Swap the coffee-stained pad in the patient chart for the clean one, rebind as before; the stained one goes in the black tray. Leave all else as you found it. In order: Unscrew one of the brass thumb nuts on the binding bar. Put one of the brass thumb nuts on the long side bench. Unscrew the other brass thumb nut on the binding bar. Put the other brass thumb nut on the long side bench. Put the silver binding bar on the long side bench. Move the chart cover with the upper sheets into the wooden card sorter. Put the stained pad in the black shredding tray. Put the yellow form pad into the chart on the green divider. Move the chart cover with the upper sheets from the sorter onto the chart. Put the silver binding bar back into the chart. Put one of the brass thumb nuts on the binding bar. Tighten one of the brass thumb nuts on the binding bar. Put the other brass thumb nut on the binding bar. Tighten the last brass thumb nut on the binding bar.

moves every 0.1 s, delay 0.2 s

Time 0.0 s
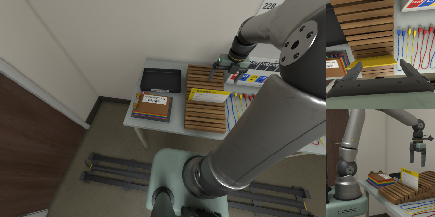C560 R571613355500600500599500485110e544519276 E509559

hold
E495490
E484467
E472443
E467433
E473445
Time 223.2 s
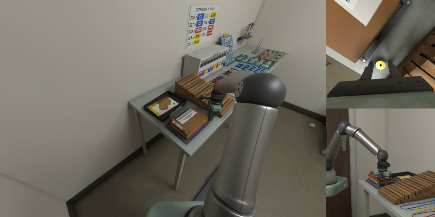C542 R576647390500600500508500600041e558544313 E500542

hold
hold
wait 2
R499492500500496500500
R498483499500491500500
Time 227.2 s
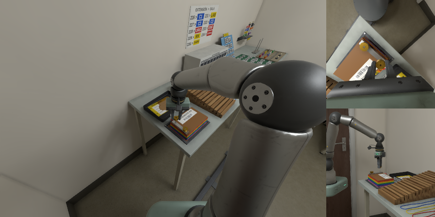C542 R516624364500600500400500499026e540527285 E500542

R501509501
R501507500
R500507500
hold
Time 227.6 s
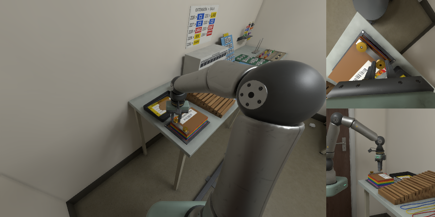C542 R516629365500600500400500499026e541528289 E500542

R500501500500501500500
R500501500500507500500
R500501500500517500500
R500501500500532500500
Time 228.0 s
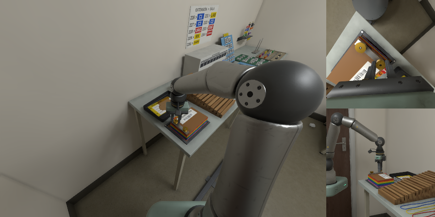C542 R516630365500600500400500501026e542529290 E500542

R500501500500544500500
R500501500500551500500
R500501500500554500500
R500501500500554500500
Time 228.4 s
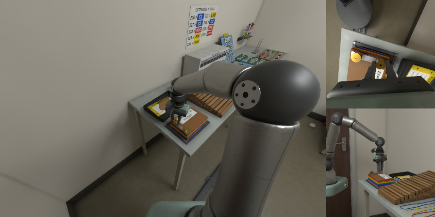C542 R516630365500600500415500552026e540528289 E500542

R500501500500554500500
R499501500500555500500
R499501500500555500500
R499501501500555500500
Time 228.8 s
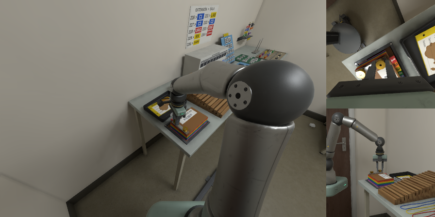C542 R516630365500600500481500598026e537528289 E500542

R499501501500555500500
R499501501500554500500
R499501501500554500500
R500501501501555500500
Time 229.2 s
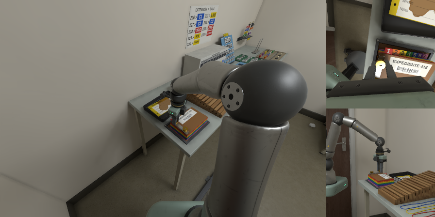C542 R516630365500600500560500580026e534528288 E500542

R500501501501555500500
R500501501500555500500
R500500501500555500500
R500500501500554500500
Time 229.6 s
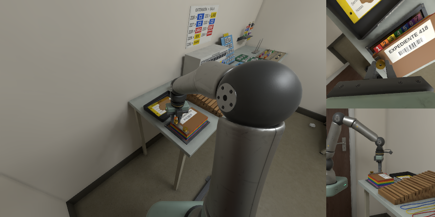C542 R516630365500600500600500509026e532528288 E500542

R500500501500554500500
R500500501500555500500
R501500501500555500500
R501500501500554500500
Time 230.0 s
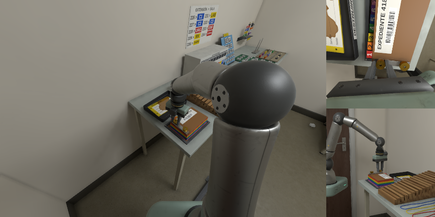C542 R516630365500600500574500433026e530528287 E500542

R501500501500554499500
R501500501500555499500
R501500500500554500500
R501500500500552500500
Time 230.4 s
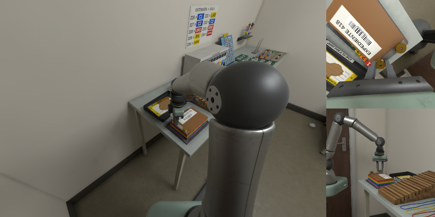C542 R516631365500600500499500400026e528528287 E500542

R501500500500548500500
R501500500500535500500
R501500500500521500516
R501500500500510500500
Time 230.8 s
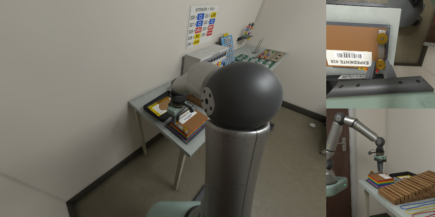C542 R516631365500600500431500427026e526528287 E500542

R500500500500503500500
hold
R500500500500499500500
R500500500500492500500
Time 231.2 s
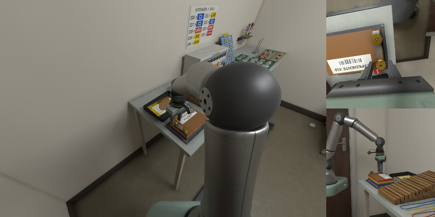C542 R516631365500600500422500438042e525528286 E500542

R500500500500483500500
R500500500500469500500
R500500500500456500500
R500500500500449500500
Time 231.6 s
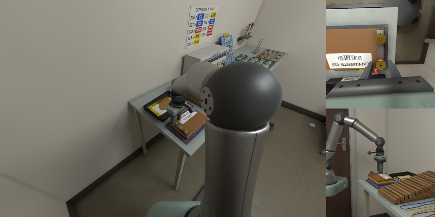C542 R516631365500600500435500424042e525528287 E500542

R500500500500447500500
R500500500500446500500
R499500500500446500500
R499500500500446500500
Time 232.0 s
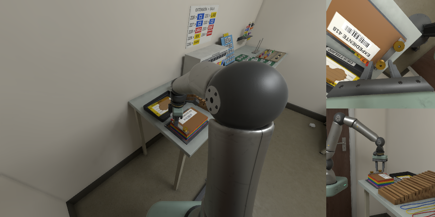C542 R516631365500600500508500400042e527528287 E500542

R500500500500446500500
R501500500500446500500
R500500500500446500500
R500500500500446500500
